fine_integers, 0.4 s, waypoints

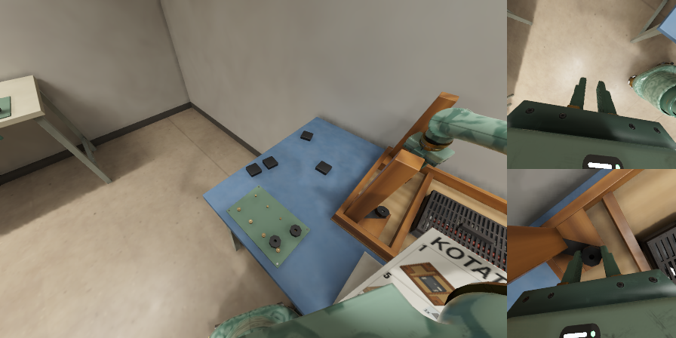R 445 -699 73, 5 -25 -97, -99 -16 -1, 34. L 555 382 358, 21 5 -98, -67 -72 -18, 21. Base. Head -15 50. Camera 195 -21 547, 62 -17 -77, -26 -97 0
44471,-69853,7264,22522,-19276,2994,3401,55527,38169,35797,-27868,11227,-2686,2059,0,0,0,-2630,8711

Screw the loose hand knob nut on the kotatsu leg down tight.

44318,-69801,7236,29512,-8107,3984,4501,55493,38240,35782,-27878,11227,-2692,2059,0,11,3,-2630,8711
